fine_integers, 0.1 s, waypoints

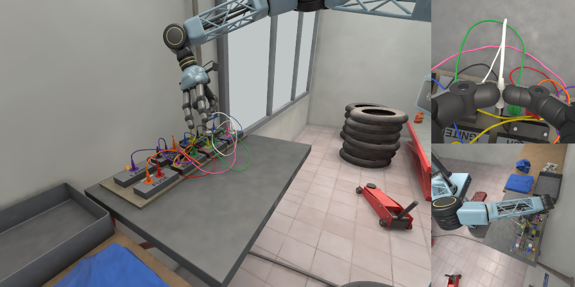R 729 -120 189, -43 7 -90, 3 100 6, 2, tips 0 -16 159, 30 97 176, 0 9 160, -30 94 177. Base. Camera 416 526 378, 39 -84 -39, -91 -40 -5
72894,-11975,18851,-274,-26968,-970,172,0,-1556,15879,3034,9733,17567,0,946,16037,-3034,9446,17653,0,0,0

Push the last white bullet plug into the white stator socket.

77520,-18643,19010,-7161,-24933,-2654,0,0,-261,15052,3034,9714,17577,0,-927,14835,-3034,9419,17664,4,0,1
